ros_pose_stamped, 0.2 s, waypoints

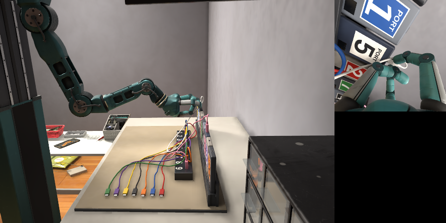R 644 183 156, 96 25 -10, 10 3 100, 24, tips 0 30 107, 14 8 136, -14 8 136. Base. Camera 759 -858 436, -23 93 -27, 97 24 -3
pose: {position: {x: 0.6436, y: 0.1830, z: 0.1560}, orientation: {x: 0.452, y: 0.588, z: 0.531, w: 0.410}}
gripper: {position: 0.0244}
thumb: {thumb_x: 0.0000, thumb_y: 0.0296, thumb_z: 0.1070}
index: {index_x: 0.0139, index_y: 0.0080, index_z: 0.1362}
middle: {middle_x: -0.0137, middle_y: 0.0079, middle_z: 0.1360}
base: {forward: 0.0000, left: 0.0000, turn_left: 0.000}

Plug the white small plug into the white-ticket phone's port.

pose: {position: {x: 0.6438, y: 0.1831, z: 0.1559}, orientation: {x: 0.452, y: 0.588, z: 0.531, w: 0.410}}
gripper: {position: 0.0089}
thumb: {thumb_x: 0.0000, thumb_y: 0.0287, thumb_z: 0.1079}
index: {index_x: 0.0149, index_y: 0.0080, index_z: 0.1363}
middle: {middle_x: -0.0147, middle_y: 0.0079, middle_z: 0.1360}
base: {forward: -0.0001, left: 0.0000, turn_left: 0.000}
